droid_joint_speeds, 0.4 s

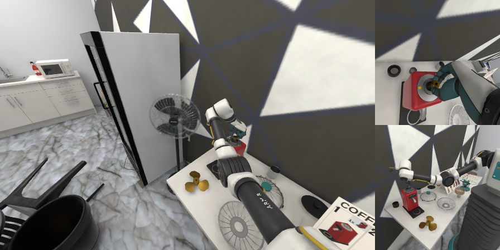R joints 58 11 50 -33 -109 87, 571 -435 251, 1 0 -100, -28 -96 0, 14, tips 16 33 124, 24 62 125, 6 62 125, -10 43 56, -22 42 51. Torso joints 404. Base. Camera 86 -24 725, 80 -20 -57, -24 -97 0

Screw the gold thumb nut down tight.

[0.08, -0.01, -0.16, -0.01, -0.04, 0.19, 1.00, -0.003, -0.027, 0.013, 0.004, 0.013, 0.004, 0.000, 0.014, 0.008, 0.000, 0.000, 0.000, 0.000, 0.000, 0.000, 0.000, 0.000, 0.000, 0.000]
